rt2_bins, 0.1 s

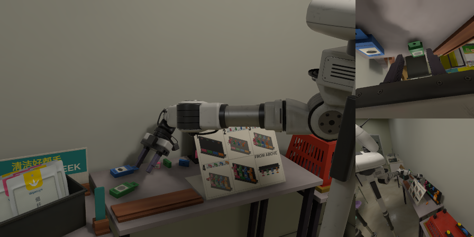R 824 132 63, -7 69 -72, -100 -10 0, 48. Base. Camera -144 892 702, 68 -65 -34, -68 -73 4

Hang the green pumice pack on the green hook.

0 128 128 128 128 128 128 144 128 128 128
